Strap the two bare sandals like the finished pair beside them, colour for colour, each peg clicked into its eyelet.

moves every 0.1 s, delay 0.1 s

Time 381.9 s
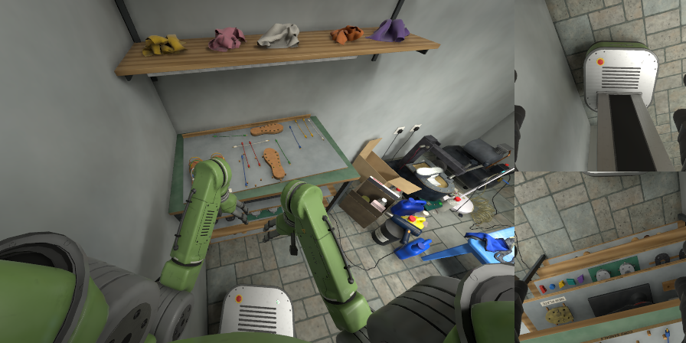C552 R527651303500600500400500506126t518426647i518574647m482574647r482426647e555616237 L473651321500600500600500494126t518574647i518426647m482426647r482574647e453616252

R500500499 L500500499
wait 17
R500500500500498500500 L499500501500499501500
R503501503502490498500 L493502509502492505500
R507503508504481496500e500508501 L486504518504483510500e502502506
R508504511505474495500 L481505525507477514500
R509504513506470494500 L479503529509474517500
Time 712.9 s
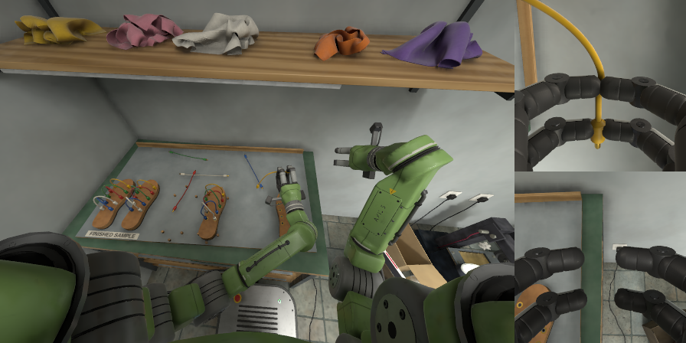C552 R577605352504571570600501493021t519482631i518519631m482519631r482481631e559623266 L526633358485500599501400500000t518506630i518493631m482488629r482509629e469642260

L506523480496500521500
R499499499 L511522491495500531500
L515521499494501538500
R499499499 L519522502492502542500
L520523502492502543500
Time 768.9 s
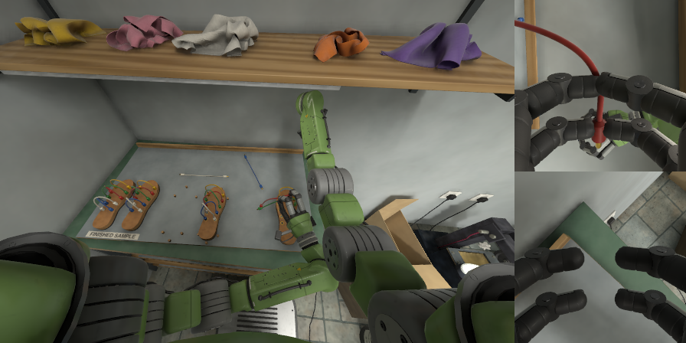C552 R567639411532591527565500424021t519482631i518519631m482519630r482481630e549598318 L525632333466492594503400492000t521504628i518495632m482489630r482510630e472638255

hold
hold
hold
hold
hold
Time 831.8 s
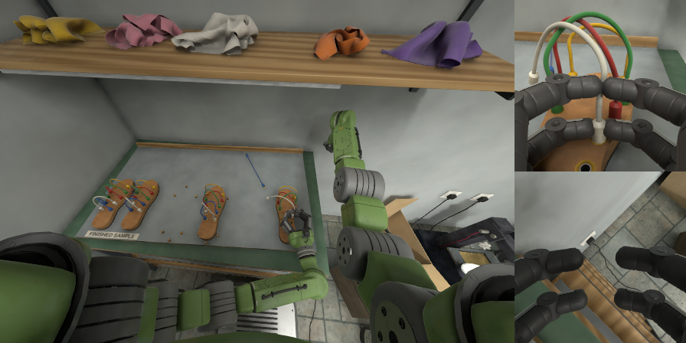C552 R602656409532591528566500424022t518481631i518519631m482518631r482482631e566596316 L538666333486504599599502514000t518509630i518493630m482488629r482511629e475641255

Lt500506500i500491501r500507501
Lt500501500i500497500m500498500r500502500
Li500501500
L499499498r500499500
L500498495m500501500
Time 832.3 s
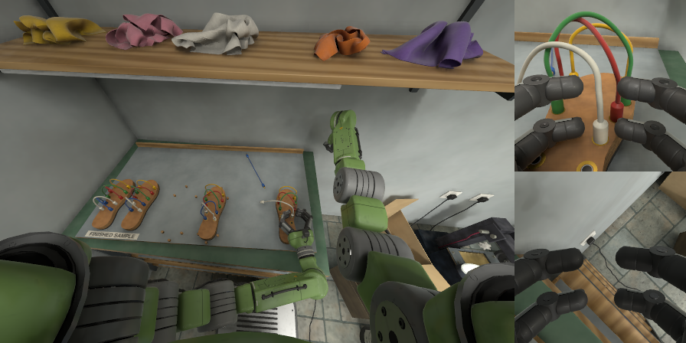C552 R602656409532591528566500424022t518481631i518519631m482518631r482482631e566596316 L538667333486503599599502514023t518519630i518480630m482480630r482519630e475642255

L501497490
L501492483
L502486478
L501477478
L500468481500500499500
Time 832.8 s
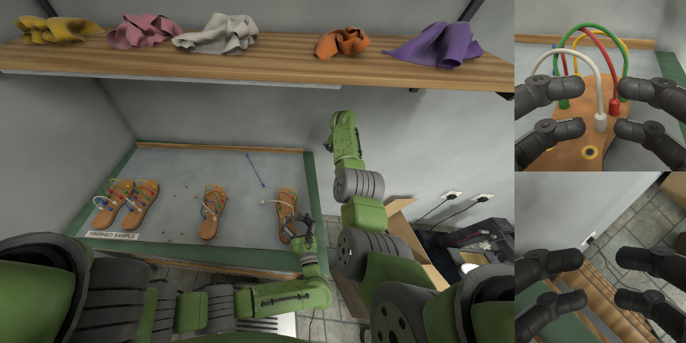C552 R602656409532591528566500424022t518481631i518519631m482518631r482482631e566596316 L539662326486503599599502514022t518519630i518481630m482481630r482519630e474641254

L495461494501500497500
L488457508501499496500
L480458525499499495500
L475462537496499493500
L471472546486499491500
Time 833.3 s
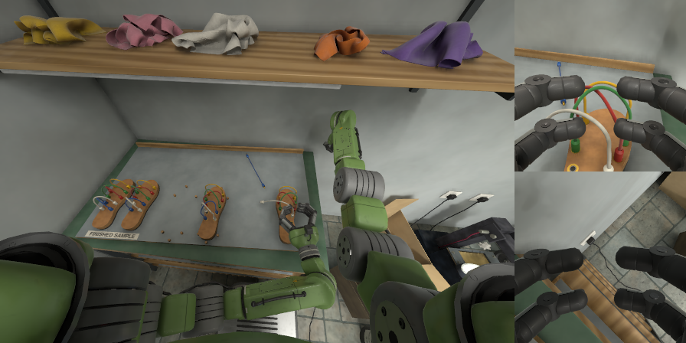C552 R602656409532591528566500424022t518481631i518519631m482518631r482482631e566596316 L534643330486506599599496514022t518519630i518481630m482481630r482519630e468640253

L470483551475498490500
L471495551467498489500
L473505549463498489500
L476514546461497490500
L476522545459497490500
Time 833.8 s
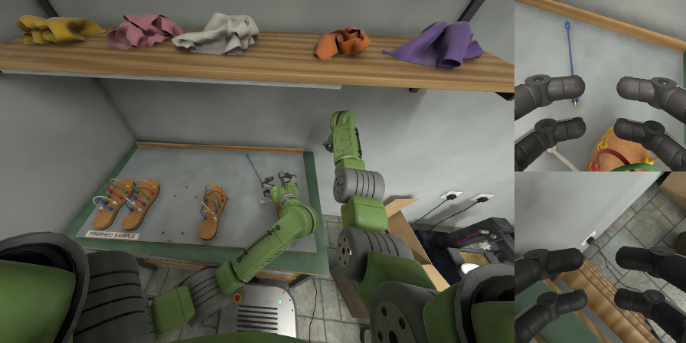C552 R602656409532591528566500424022t518481631i518519631m482518631r482482631e566596316 L519640355487555582597488523022t518519630i518481630m482481630r482519630e468634260

L477530542459497490500
L478537539459496490500
L480544534461496492500
L482546529463496493500
L486539520471496494500
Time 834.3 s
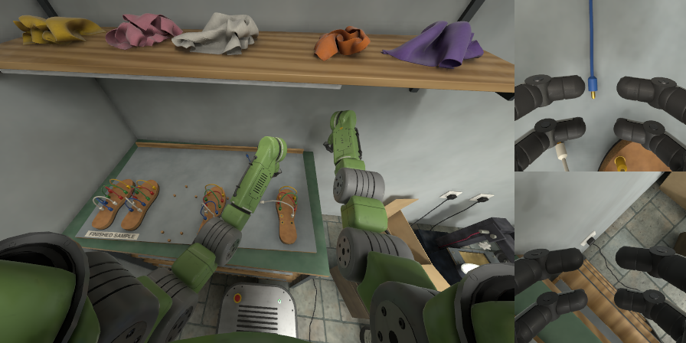C552 R602656409532591528566500425022t518481631i518519631m482518631r482482631e566596315 L509660374496597524593495536022t518519630i518481630m482481630r482519630e476620289

L491527511481497496500
L496514503491499498500
L498504499
hold
hold
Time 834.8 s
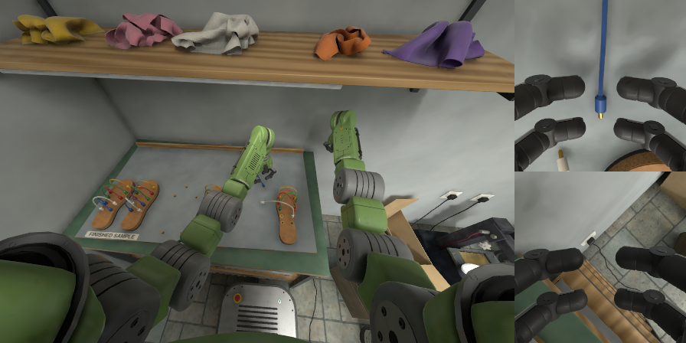C552 R602656409532591528566500425022t518481631i518519631m482518631r482482631e566596315 L506670378500600499592500540022t518519630i518481630m482481630r482519630e476612306

L500503499
L500508498501499500500
L500514498501498500500
L500518497500498500500
L500518497500498500500
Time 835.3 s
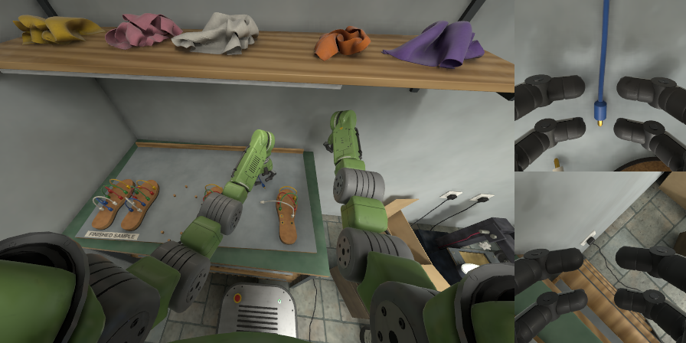C552 R602656409532591528566500424022t518481631i518519631m482518631r482482631e566596315 L507675377500600500591500542022t518519630i518481630m482481630r482519630e476614305

L499516497
L499511498
L499506499
hold
hold
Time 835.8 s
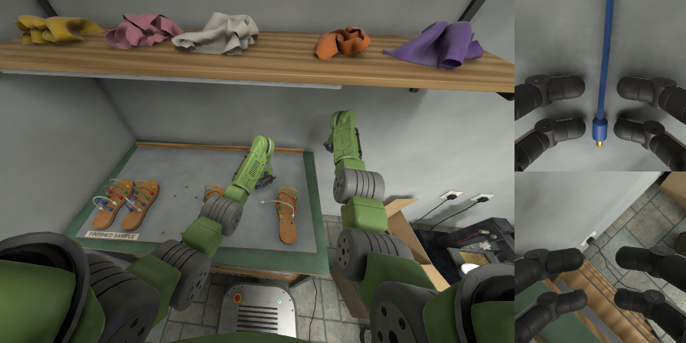C552 R602656409532591528566500424022t518481631i518519631m482518631r482482631e566596315 L507681377500600500590500543022t518519630i518481630m482481630r482519630e476616305

L499500498t500498500i500502500m500502500r500498500
Lt500496500i500504500m500505500r500496500
Lt500496500
Lt500496500i500504500m500504500r500496500
Lt500497500i500504500m500504500r500496500
Li500504501m500504501r500496501
Lt500497500i500504500m500504500r500496500
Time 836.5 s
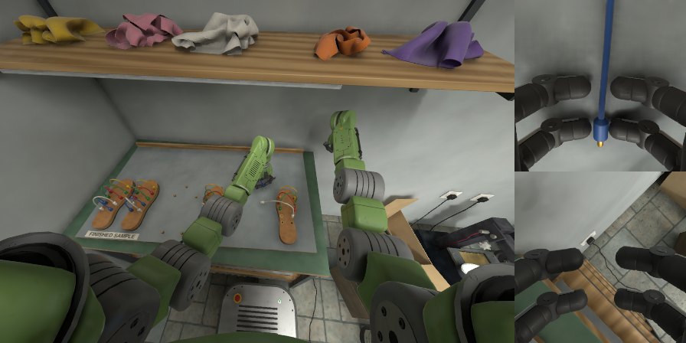C552 R602656409532591528566500424022t518481631i518519631m482518631r482482631e566596315 L507681377500600500590500543012t518514630i518486630m482486630r482514630e476616305

Lt500497500i500504500m500500501r500501500
Lt500496500i500505500m500499500r500501500
Lt500496500i500505500
Lt500496500i500505500m500499500
Lt500496500i500505500
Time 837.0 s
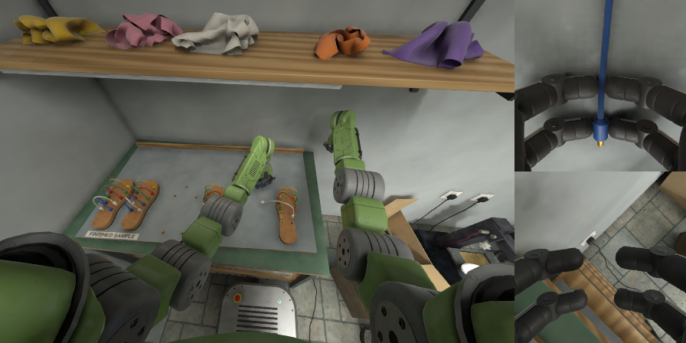C552 R602656409532591528566500424022t518481631i518519631m482518631r482482631e566596315 L507681377500600500590500543002t518510631i518492631m482487630r482514630e476616305

Lt500496500i500506500
Lt500498499i500503499
Lt500490492i500517488m500516491r500484491
Lt500480482i500529473m500529477r500470477
Lt500474474i500536459m500535465r500464465
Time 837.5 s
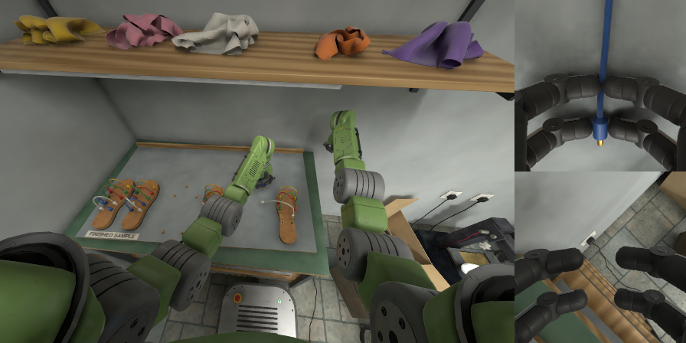C552 R602656409532591528566500424022t518481631i518519631m482518631r482482631e566596315 L507681377500600501590500543000t518508631i518493631m482488630r482513630e476616305

Lt500475476i500535462m500534467r500466467
Lt500476478i500535464m500534468r500467469
Lr500466469
Lt500476479i500535464m500535468
hold
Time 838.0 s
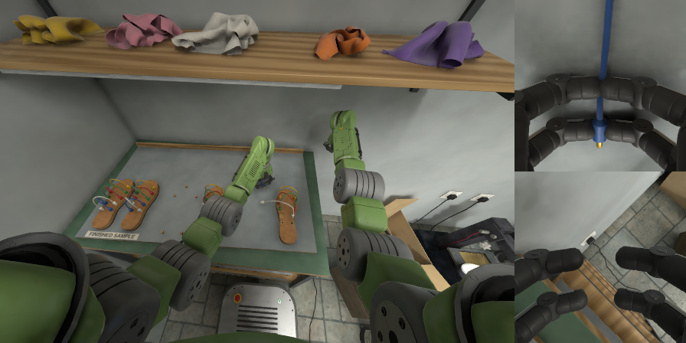C552 R602656409532591528566500424022t518481631i518519631m482518631r482482631e566596315 L507681377500600500590500543000t519506629i518494629m482490628r482510628e476616305

Lr500466468
hold
L498498499t498476480
hold
Li500535464
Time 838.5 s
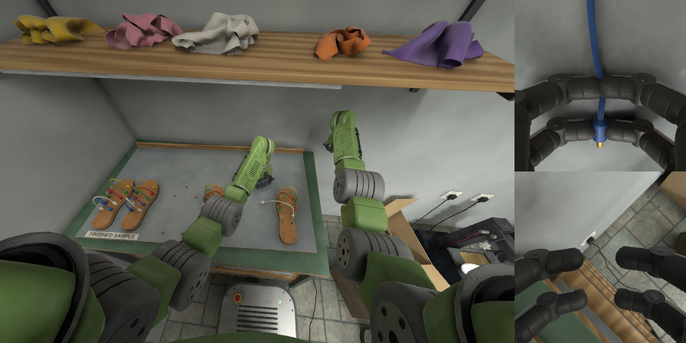C552 R602656409532591528566500424022t518481631i518519631m482518631r482482631e566596315 L507681377500600500590500543000t520505629i518495629m482490629r482511629e476616305

Lt499476478i500535463
Li500535462
hold
hold
hold
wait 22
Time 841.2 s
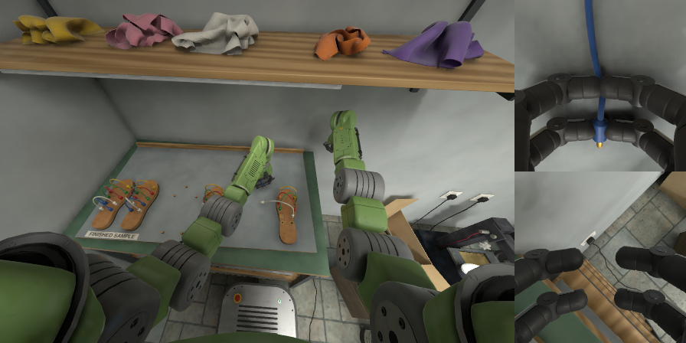C552 R602656409532591528566500424022t518481631i518519631m482518631r482482631e566596315 L506681377500600500590500543000t519505630i518495630m482490629r482511629e476616305

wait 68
L499494499
L499487498
L498476499502499500500
L496466499504497501500
L493455498507494501500
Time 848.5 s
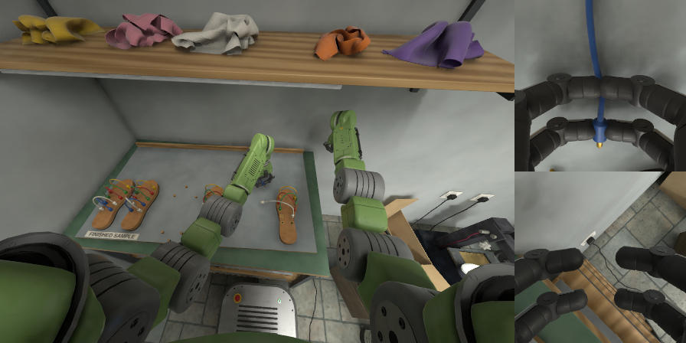C552 R602656409532591528566500424022t518481631i518519631m482518631r482482631e566596315 L506676377500600501590499543000t519505630i518495630m482490629r482511629e476615304

L490447497510491502500
L489444496512489502500
L490444495513488502500
L490443492514487501500
Re500500502 L491442489516486501500e499490481
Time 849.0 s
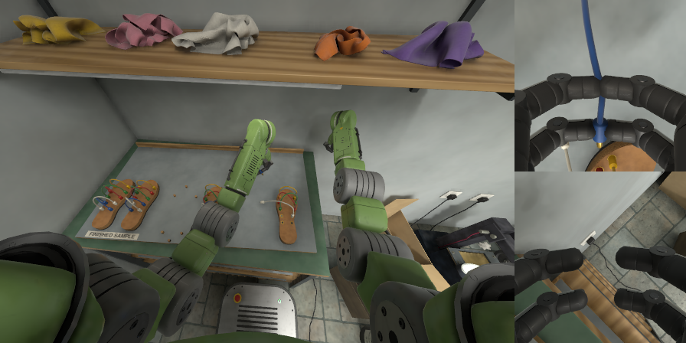C552 R602656409532591528566500424022t518481631i518519631m482518631r482482631e566596315 L502650376496598520582492556000t519505630i518495630m482490629r482511629e474613297

L492444485518485500500
L494447481520485499500
L497452473523483498500
L500454467526482496500
L504463463527482494500
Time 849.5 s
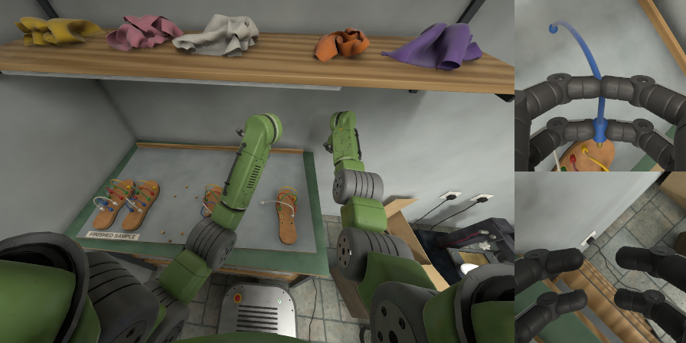C552 R602657409532591528566500424022t518481631i518519631m482518631r482482631e566597315 L499623369489586550565469569000t519505630i518495630m482490629r482511629e473613284

L507473461527483492500
L511487457529484491500
L514497454530485489500
L517508453530487488500t500476477
L519516455530489487500i500535463
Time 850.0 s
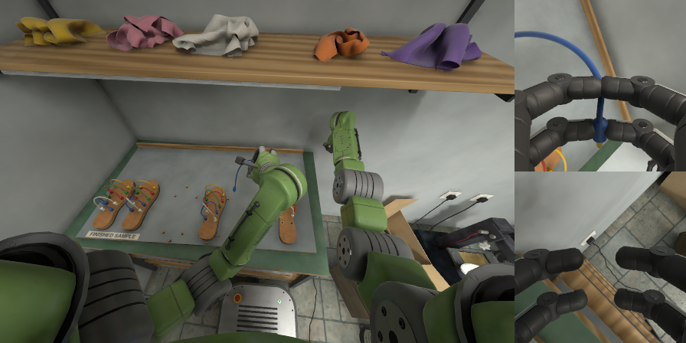C552 R602657409532591528566500424022t518481631i518519631m482518631r482482631e566597316 L503611349481555581537428558000t518505630i518495630m482490629r482511629e469627263

L521527457530491487500
L523534459530494487500
L523538463528496487500i500535462
L522537469524498488500t499476476r500465468
L517531477518499491500
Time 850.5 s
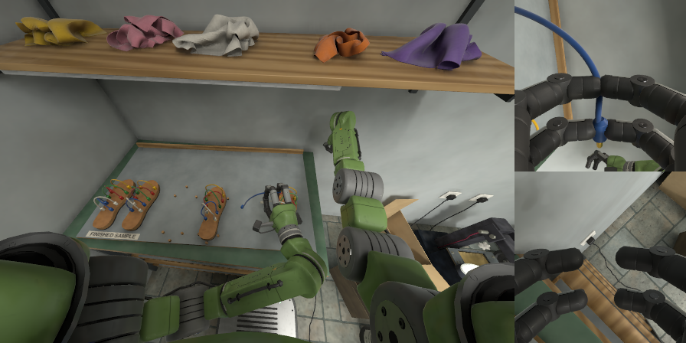C552 R602657409532591528566500424022t518481631i518519631m482518631r482482631e566597316 L514623329476513596511402516000t519505630i518495630m482490629r482511629e458640252

L511522484512500494500
L505511492507500497500t500476477i500535463
L501504496i500535464
hold
L499500499i500535463
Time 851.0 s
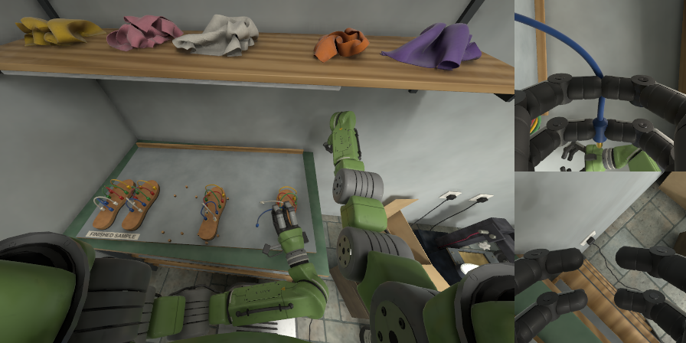C552 R602657409532591528566500424022t518481631i518519631m482518631r482482631e566597316 L519632322475496597501400496000t519505630i518495630m482490629r482511629e459642251

Li500535462
Lt499476476i500536462
L499500499
L499500500
hold
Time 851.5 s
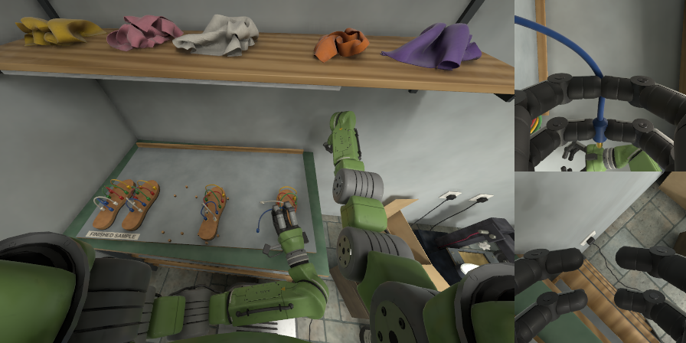C552 R602657409532591528566500424022t518481631i518519631m482518631r482482631e566597316 L519632322475496597501400496000t518505630i518495630m482490629r482511629e459642251

L499500499t500475477i500535463
hold
hold
hold
Lt500475476i500535462
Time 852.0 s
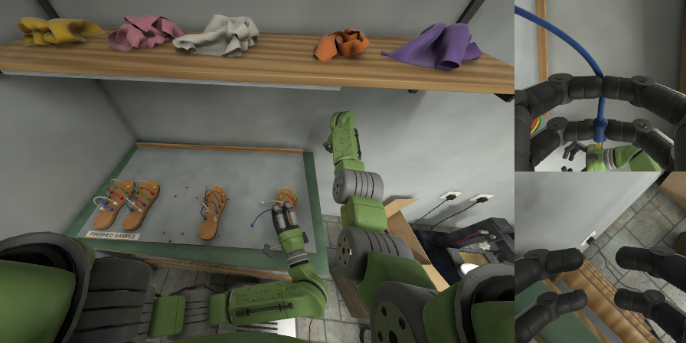C552 R602657409532591528566500424022t518481631i518519631m482518631r482482631e566597316 L519632322475496597501400496000t519505630i518495630m482490629r482511629e459642251

hold
hold
hold
hold
hold
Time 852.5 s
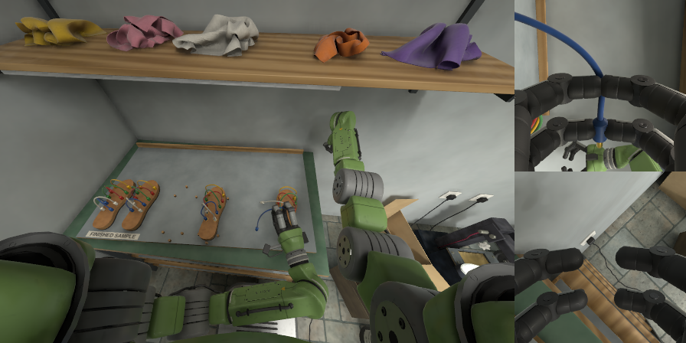C552 R602657409532591528566500424022t518481631i518519631m482518631r482482631e566597316 L519632322475496597501400496000t519505631i518495631m482490629r482511629e459642251

L500500499499500501500
L502504499496499506500
L505509499493498513500
L510518500486496524500
L515526501480494534500
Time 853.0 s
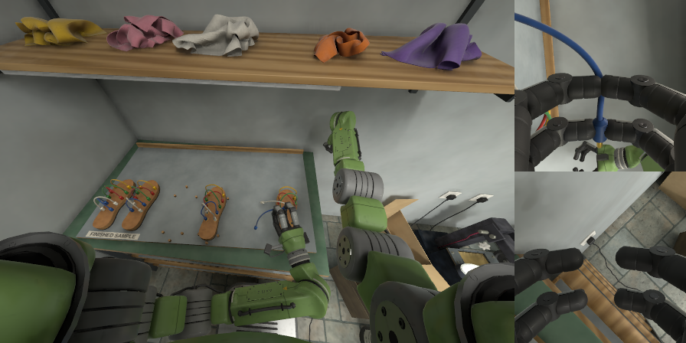C552 R602657409532591528566500424022t518481631i518519631m482518631r482482631e566597316 L521634322474499597510401502000t519505631i518495631m482490629r482511629e461642252

L519531501477494539500
L520531502477494539500
L519531502477494538500i500536461
L517530503479495536500
L514527503483497531500
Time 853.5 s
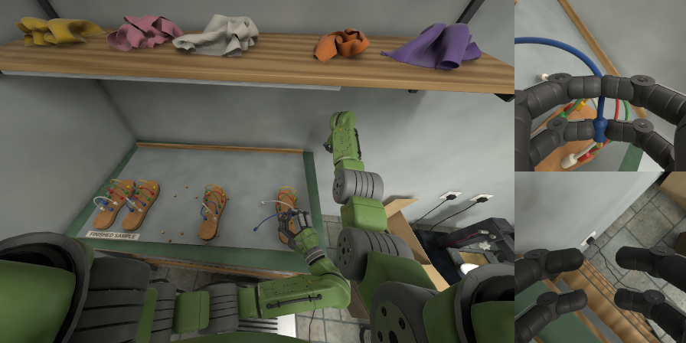C552 R602657409532591528566500424022t518481631i518519631m482518631r482482631e566597316 L529650323459513590564434539000t519505631i518495631m482490629r482511629e479638255

L511523504487498527500
L508518503490499527500
L505514502492500528500
L503509501494501523500
L501505500495501515500
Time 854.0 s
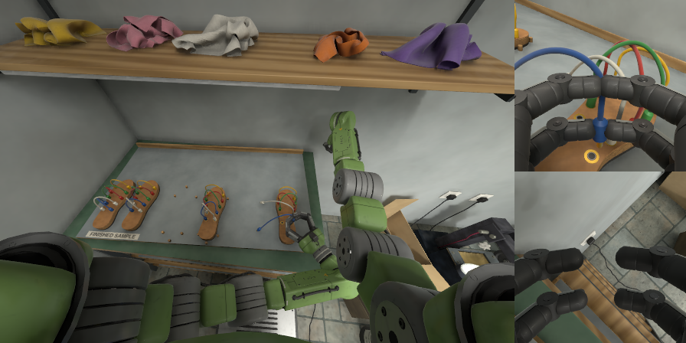C552 R602657409532591528566500424022t518481631i518519631m482518631r482482631e566597316 L535661325448507585584485552000t519505631i518495631m482490629r482511629e495632258

L500502499497500507500
L499500499499500502500
hold
hold
hold
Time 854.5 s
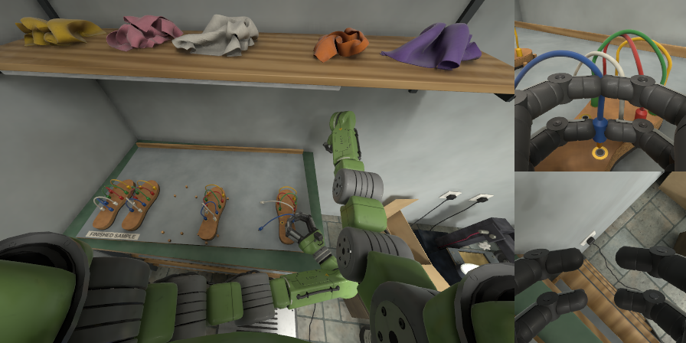C552 R602657409532591528566500424022t518481631i518519631m482518631r482482631e566597316 L535663325448504585585500552000t519505631i518495631m482490629r482511629e498631259

hold
hold
hold
hold
hold
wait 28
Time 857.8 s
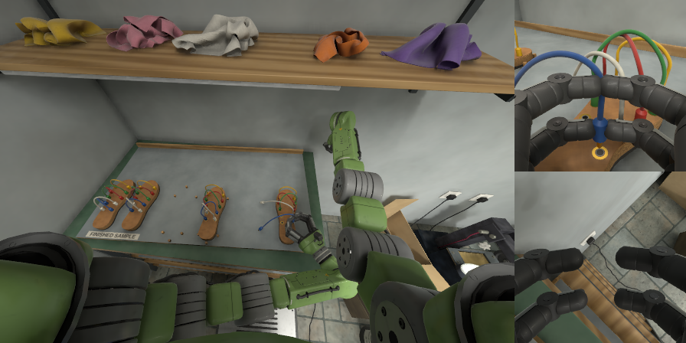C552 R602657409532591528566500424022t518481631i518519631m482518631r482482631e566597316 L535663325448504585585500552000t519505631i518495631m482490629r482511629e498631259

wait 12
Li500536460
hold
hold
hold
hold
hold
hold
hold
L499501499
L499503500
L499506500500501500500
L499508500
L499509500
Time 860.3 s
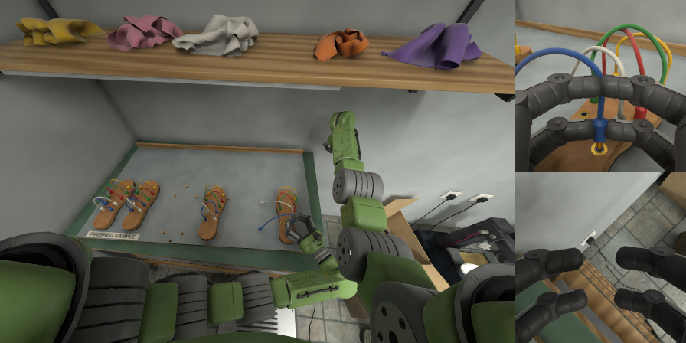C552 R602657409532591528566500424022t518481631i518519631m482518631r482482631e566597316 L535665326449504586586500551000t519505631i518495631m482490629r482511629e498631259

L499509499
L498511498t499475475
L499511499m500535467r500465467
L499509499500500500500
L498509499i500535461
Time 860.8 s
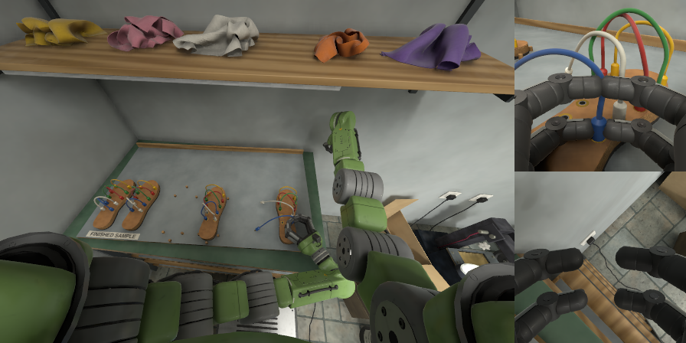C552 R602656409532591528566500424022t518481631i518519631m482518631r482482631e566597316 L536668326449503586586500551000t518506630i518495630m482489629r482509629e501631260

Lt500475476i500535462m500536466
Lt500475477
Li500535463
Li500535462
Lt500475476
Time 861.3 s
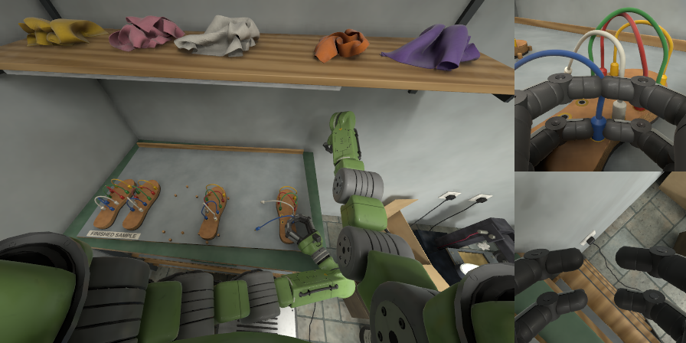C551 R603656410532591528566500424022t518481631i518519631m482518631r482482631e567597317 L537669327449503586586499551000t518505631i518495631m482489629r482509629e502631261

hold
hold
L497504499i500536460
L497500499t500480481i500531470m500531474r500471475
L498499499t500495493i500512488m500514491r500487491
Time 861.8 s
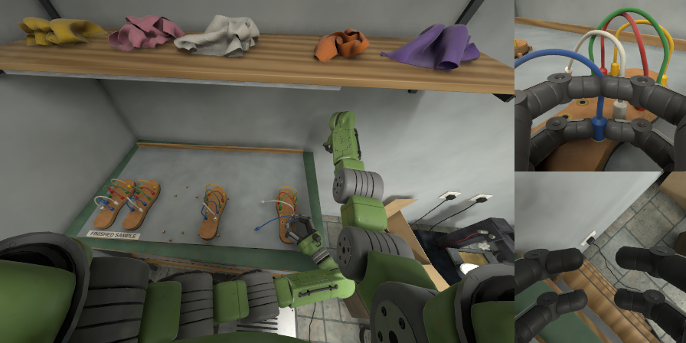C552 R602656410532591528566500424022t518481631i518519631m482518631r482482631e567597317 L536668327449504586586500551000t519505631i518495631m482489629r482510629e501631260

Lt500510499i500491498m500496500r500505500
Lt499512499i500486499m500492501r500509501
Lt499514501i500483501m500491501r500511501
Lt500511501i500490502
Lt500508501i500497501m500498501r500503501
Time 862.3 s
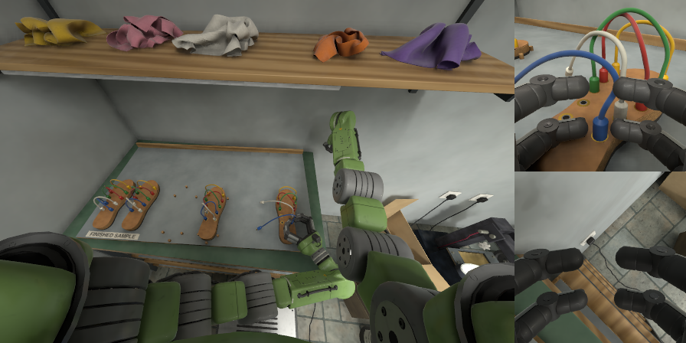C552 R602656409532591528566500425022t518481631i518519631m482518631r482482631e566597316 L536668326449504586586500551020t518517630i518482630m482482630r482518630e500631259

hold
Lr500498500
Lm500501500
Lt500501502r500499500
Lt500500502
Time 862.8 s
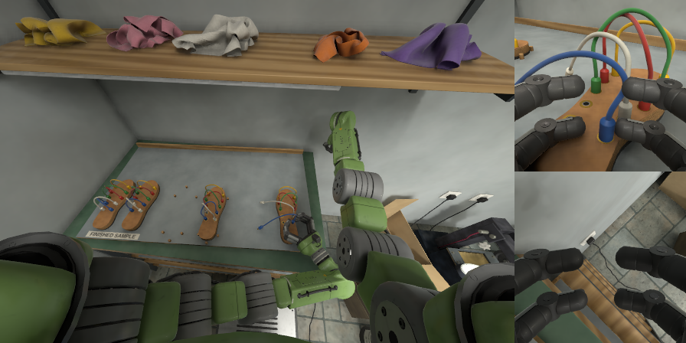C552 R602657409532591528566500424022t518481631i518519631m482518631r482482631e566597316 L536668326449503586586500551025t518522630i518481631m482481631r482519631e500631259

L499501499t500499502r500499500
L499502499t500504501i500496500m500496500r500503500
L500502500t500510501i500491500m500491500r500509500
L501501501t500511500i500492500m500490500
L502501501t500510500m500490500
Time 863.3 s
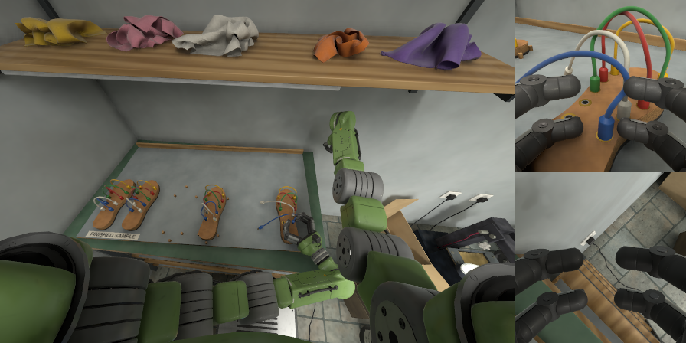C552 R602657409532591528566500424022t518481631i518519631m482518631r482482631e566597316 L536669326449503586586500551033t518525631i518476631m482478631r482524631e501631259

L502500501m500492500r500502500
L502500501m500493500
L501500501t500497500
L500500500t500495500
Lm500499500
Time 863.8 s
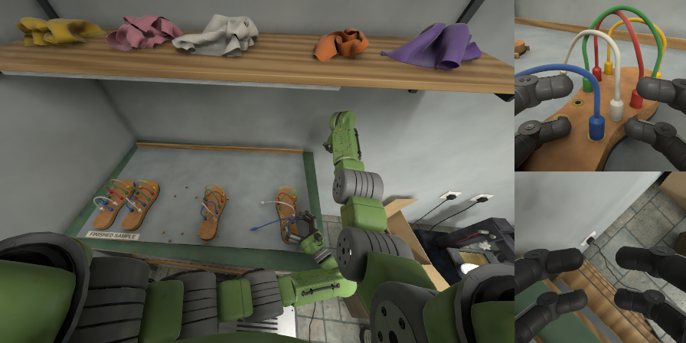C552 R602657409532591528566500424022t518481631i518519631m482518631r482482631e566597316 L538669327449503586586500551043t518531631i518473631m482469630r482528631e503630260

Lt500497500
Lm500501501
hold
Lm500502501
Lm500502500
hold
